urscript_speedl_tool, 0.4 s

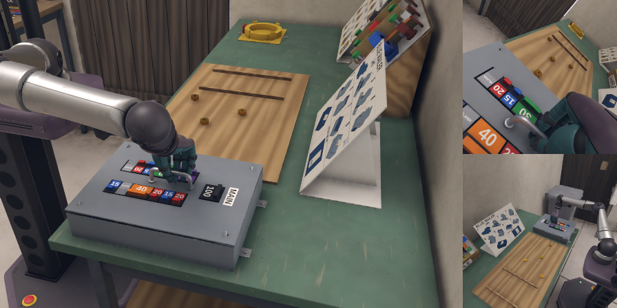R -128 571 747, 4 100 2, 13 -3 99, 0, tips 16 45 123, 22 52 126, 5 43 121, -13 47 122, -27 52 108. Base. Camera 672, 0 56 83, 100 -1 0

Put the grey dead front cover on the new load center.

speedl(in_tool([0.000, 0.000, 0.013, 0.00, 0.00, 0.00]), a=5)
rq_move(255)
set_thumb([0.000, 0.000, 0.000])
set_index([0.000, 0.000, -0.002])
set_middle([0.000, 0.000, 0.000])
set_ring([0.002, -0.002, -0.002])
set_little([-0.003, 0.001, 0.001])
set_base([0.000, 0.000, 0.000])
